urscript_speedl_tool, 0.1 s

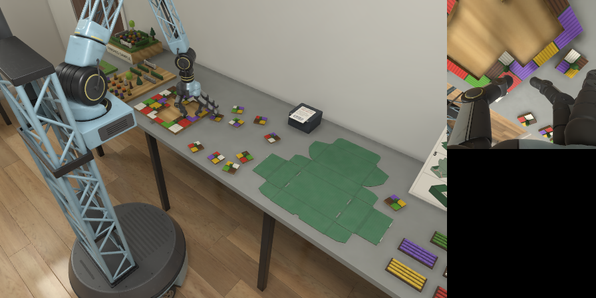R -182 935 1331, -1 100 0, 100 1 0, 34, tips 0 -29 176, 30 124 158, 0 28 178, -30 124 158. Base. Camera 999, -2 66 75, 100 2 0

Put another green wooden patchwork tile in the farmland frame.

speedl(in_tool([-0.089, 0.255, 0.000, 0.00, 0.00, 0.17]), a=5)
rq_move(199)
set_thumb([0.000, 0.000, 0.000])
set_index([0.000, 0.000, 0.000])
set_middle([0.000, 0.000, 0.000])
set_ring([0.000, 0.000, 0.000])
set_base([0.000, 0.000, 0.00])
